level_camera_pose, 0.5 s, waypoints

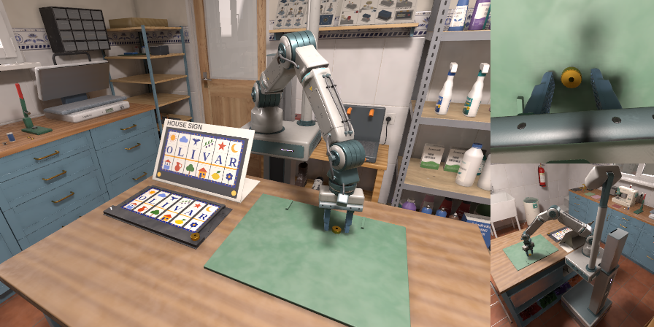R 246 501 613, 0 100 -1, -97 1 23, 44. Base. Camera 531, -1 43 90, 100 3 0
R562625403500600499403501523044 B500500500

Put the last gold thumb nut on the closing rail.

R562627403
